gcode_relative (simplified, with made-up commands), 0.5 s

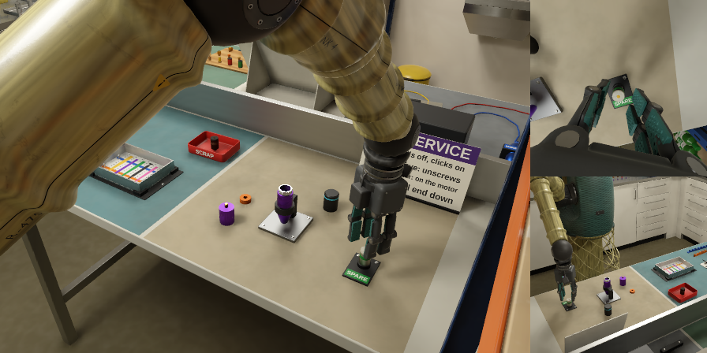R 819 -451 72, -1 1 -100, -55 -84 0, 40. Base. Camera 192 -623 632, 69 45 -56, 55 -84 1

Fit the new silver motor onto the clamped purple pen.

G91 G1 X-1.0 Y1.4 Z-27.3 A0.0 B0.0 C0.0 S39.0
